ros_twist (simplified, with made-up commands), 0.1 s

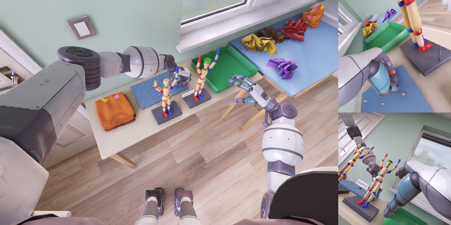R 591 -354 893, 56 66 -50, 33 38 87, 119, tips 21 -14 152, 30 130 154, 6 130 154. L 766 -89 737, 1 0 -100, -39 92 -1, 0, tips 24 -41 133, 27 -68 135, 9 -55 81. Base. Camera 119 0 1510, 47 0 -88, 1 -100 0

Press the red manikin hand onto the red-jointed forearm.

right_twist: {linear: {x: 0.000, y: 0.000, z: 0.000}, angular: {x: 0.00, y: 0.00, z: 0.00}}
right_gripper: {position: 0.119}
right_thumb: {thumb_x: 0.000, thumb_y: 0.000, thumb_z: 0.000}
right_index: {index_x: 0.000, index_y: 0.000, index_z: 0.000}
right_middle: {middle_x: 0.000, middle_y: 0.000, middle_z: 0.000}
left_twist: {linear: {x: -0.035, y: 0.032, z: 0.155}, angular: {x: 0.01, y: -0.01, z: -0.09}}
left_gripper: {position: 0.000}
left_thumb: {thumb_x: -0.001, thumb_y: -0.016, thumb_z: -0.009}
left_index: {index_x: 0.008, index_y: 0.019, index_z: -0.008}
left_middle: {middle_x: 0.000, middle_y: 0.000, middle_z: 0.000}
cmd_vel: {linear: {x: 0.000, y: 0.000}, angular: {z: 0.00}}
